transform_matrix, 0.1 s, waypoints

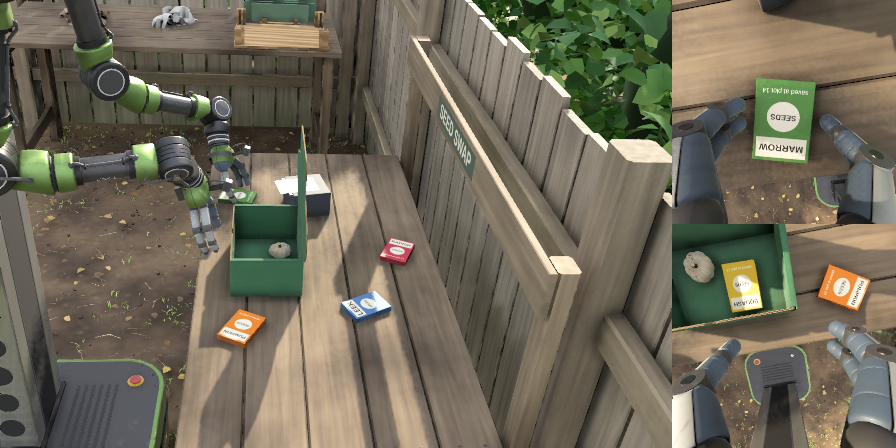R 416 -104 160, 29 -7 -95, -9 -99 5, 97, tips 0 -58 145, 12 56 147, -12 57 147. L 462 335 30, 37 -4 -93, -24 -97 -6, 82, tips 0 50 146, 12 -49 147, -12 -50 146. Base. Camera 516 -1494 1048, 11 85 -52, 99 -9 6
right matrix: 0.953 -0.088 0.291 0.416 -0.070 -0.995 -0.073 -0.104 0.296 0.049 -0.954 0.160; gripper: 0.097; thumb: 0.000 -0.058 0.145; index: 0.012 0.056 0.147; middle: -0.012 0.057 0.147
left matrix: 0.896 -0.240 0.373 0.462 -0.245 -0.969 -0.035 0.335 0.370 -0.060 -0.927 0.030; gripper: 0.082; thumb: 0.000 0.050 0.146; index: 0.012 -0.049 0.147; middle: -0.012 -0.050 0.146
base: 0.000 0.000 0.000

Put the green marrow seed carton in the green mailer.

right matrix: 0.905 -0.284 0.318 0.449 -0.248 -0.957 -0.147 -0.180 0.346 0.054 -0.937 0.152; gripper: 0.113; thumb: 0.000 -0.067 0.145; index: 0.012 0.066 0.147; middle: -0.012 0.065 0.147
left matrix: 0.897 -0.231 0.376 0.462 -0.237 -0.971 -0.031 0.335 0.372 -0.061 -0.926 0.017; gripper: 0.051; thumb: 0.000 0.035 0.146; index: 0.012 -0.034 0.147; middle: -0.012 -0.034 0.147
